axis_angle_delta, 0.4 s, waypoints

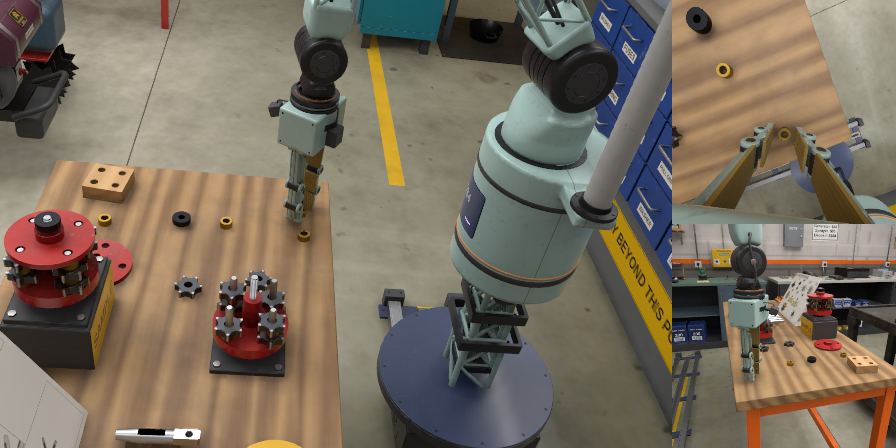R 524 102 27, 0 0 -100, -50 -87 0, 39. Camera 615 1255 924, -11 -77 -63, -99 4 13

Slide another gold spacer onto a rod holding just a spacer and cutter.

position: 0.0 0.0 0.0; gripper: 0.0
